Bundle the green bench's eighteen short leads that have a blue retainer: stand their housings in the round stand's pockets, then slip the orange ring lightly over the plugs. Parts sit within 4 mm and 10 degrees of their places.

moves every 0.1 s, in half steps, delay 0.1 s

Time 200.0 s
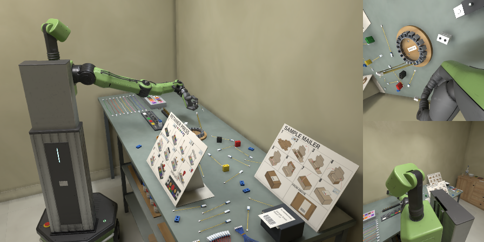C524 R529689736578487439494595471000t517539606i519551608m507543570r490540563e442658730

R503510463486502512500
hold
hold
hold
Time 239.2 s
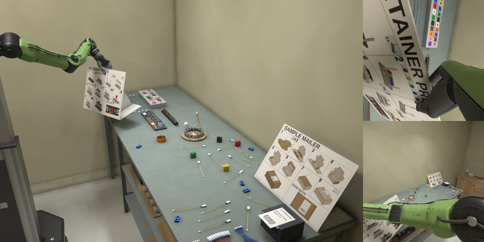C524 R376644774531560426561546564000t515539624i522553625m504552626r488550620e338615720

B562499484
B558499485
B554499487
B550499488
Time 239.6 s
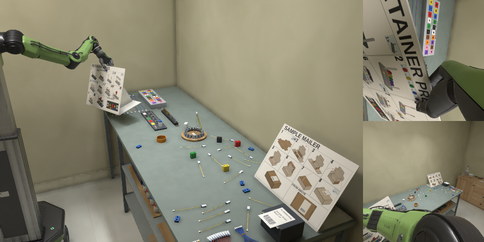C524 R375644790528560425564546561000t515539624i522553625m504552626r488550620e334615741

B546499489
B541499490
B536499492
B530500494
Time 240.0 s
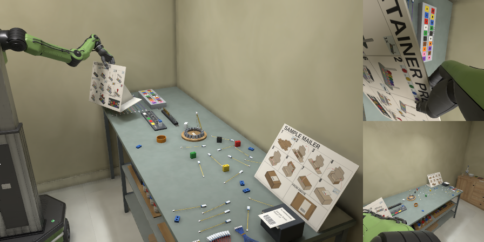C524 R374645806525560424566546559000t515539624i522553625m504552626r488550620e332615757

B525500495
B520500495
B515500495
B509500497
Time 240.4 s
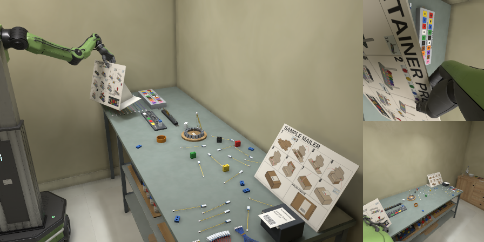C524 R374645814524560424567546558000t515539624i522553625m504552626r488550620e331615766

B503500497
B500500490
B499500476
B500500461
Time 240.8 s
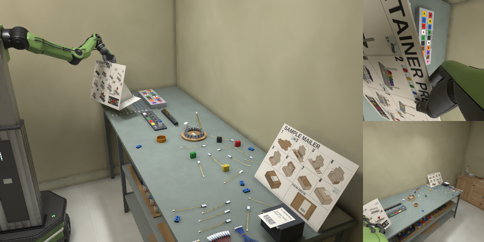C524 R375644813523560423568546557000t515539624i522553625m504552626r488550621e331615768

R503498498 B500500448
R503498498498502501500 B500500438
R502498496 B500500431
B500500427
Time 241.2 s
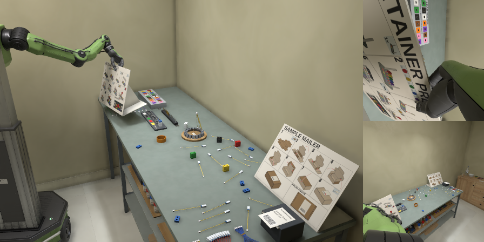C524 R393644789509560421576547544000t515539624i522553625m504552626r488550620e341615753

B500500425
B500500427
B500500432
B500500441
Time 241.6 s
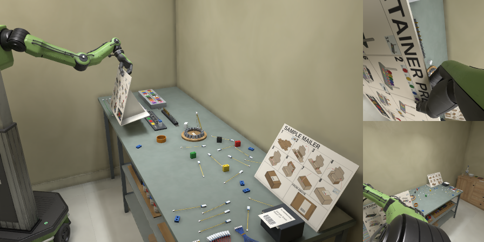C524 R409644757494560420583547529000t515539624i522553625m504552626r488549620e352615729

B500500451
B500500464
R496498503 B499500478
R495498504
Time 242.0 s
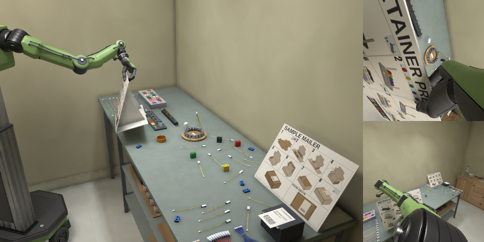C524 R417644728481560422587547515000t515539624i522553625m504552626r488549620e356615711

hold
Rt499518493m500498499r500498499
hold
R499498502500500500500
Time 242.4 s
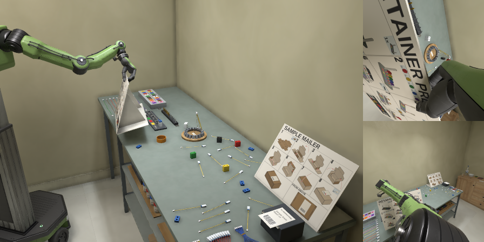C524 R417644727481560423587547515000t515539624i522553625m504552626r488549620e356615709

hold
hold
hold
R497504501e500506500
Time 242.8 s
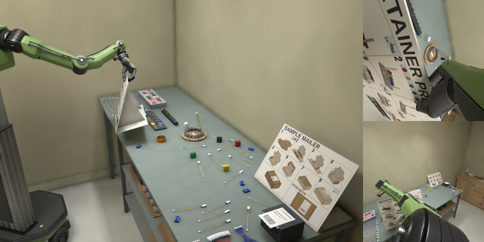C524 R417645728481561423587547515000t515539624i522553625m504552626r488549620e356615709

R500518500e500520500
R500534500e500536500
R498546499e500544500
R497550501e498546499
